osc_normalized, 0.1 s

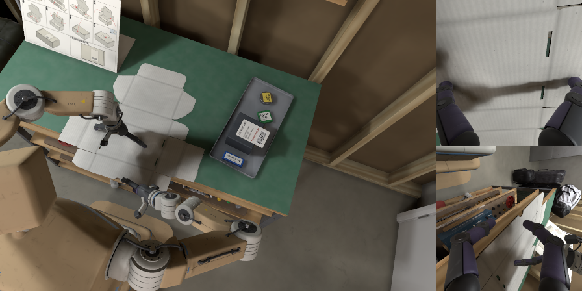R 257 -70 9, 17 78 -60, 13 58 80, 49, tips 0 -33 146, 0 33 146. L 423 45 -4, 0 -1 -100, 1 100 -1, 126, tips 0 101 126, 0 -102 128. Base. Camera 39 -371 1230, 37 3 -93, 32 -94 9

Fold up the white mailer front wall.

[0.063, -0.003, 0.021, 0.001, -0.001, -0.009, 0.21, 0.000, 0.000, 0.000, 0.000, 0.000, 0.000, 0.000, 0.000, 0.000, 0.000, 0.000, 0.000, -1.00, 0.000, 0.000, 0.000, 0.000, 0.000, 0.000, 0.000, 0.000, 0.000]
